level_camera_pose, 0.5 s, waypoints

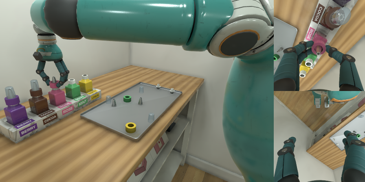R 414 8 702, 0 100 0, -95 0 -31, 126, tips 0 -75 146, 12 74 147, -12 74 147. L -314 237 624, 0 100 0, -99 0 11, 28, tips 0 23 145, 12 -22 146, -12 -22 146. Base. Camera 1170, 1 39 92, 100 -3 0
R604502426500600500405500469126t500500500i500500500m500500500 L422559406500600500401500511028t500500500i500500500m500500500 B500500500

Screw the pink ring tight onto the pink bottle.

R604502425500600500405500469126 L422559406500600500465500594013t500479492i500517495m500517495
